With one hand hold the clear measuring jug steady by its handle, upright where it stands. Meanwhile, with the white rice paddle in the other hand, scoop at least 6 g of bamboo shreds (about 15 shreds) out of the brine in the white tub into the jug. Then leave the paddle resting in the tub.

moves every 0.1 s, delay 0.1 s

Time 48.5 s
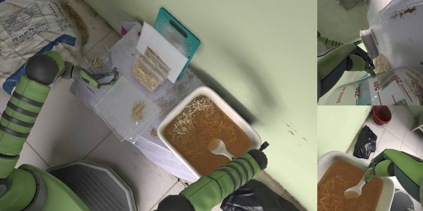C577 R579827272467588533557547433004t514533646i523550644m506552644e509716231 L450839374587521545454501589008t515469646i523446643m506446643e406737339

R499499500t500499500i500501500 Lt500498500i500502500m500501500
Rt500498500i500501500m500502500 Lt500501500i500500499m500499500
Ri500502500m500502500 Li500500499
Rt500498500
Lt500499500i500501500m500501500
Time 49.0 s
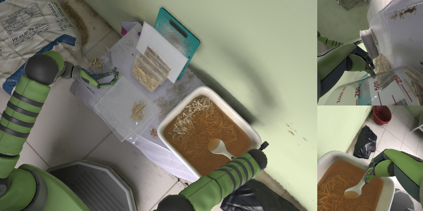C577 R579827272467588533557547433009t514530646i523553644m506555644e509716231 L450839374587521545454501589010t515470646i523445643m506445643e406737339

Lt500502500i500499500m500498500
Rt500496500i500503499m500502499 Li500498500
R499499500 Lt500502500
Rt501497500i500502500m500501500 Lm500501500
Rt501497500i500501500 Lt500502500m500501500
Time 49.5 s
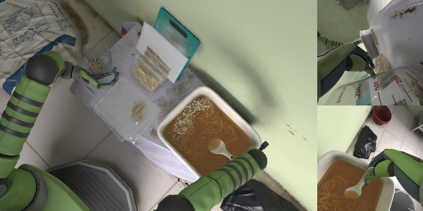C577 R579827272467588533557547433015t514527646i523556643m506557644e509716231 L450839374587521545454501589014t515472646i523443643m506443643e406737339

Rt500496500i500503500m500502500 Lt500503500m500499500
Rt500496500 Lt500505500i500499500
Lm500498500
Rt500498500m500501500
R501499499t500497500i500502500m500502500 Lt500504500i500496501m500496501
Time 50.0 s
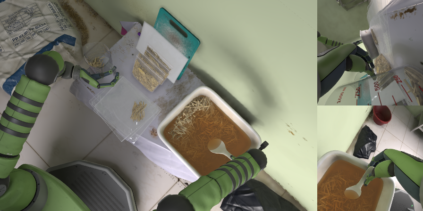C577 R579827273467588533557547433022t515523647i523560643m506559644e509716231 L450839374587521545454501589019t515476647i523442643m506442643e406737339

R502499497t500498500i500501500 Lt500502500i500498501m500498501
R504500495t500497500i500503500m500503500 L499499498t500505500i500495500m500495500
R506499492t500498500i500501500m500502500 L497499497t500502500i500499500m500499500
R509499490t500497500i500502500m500502500 L493499493t500504500i500496500m500497500
R510499489 L489498489m500498500
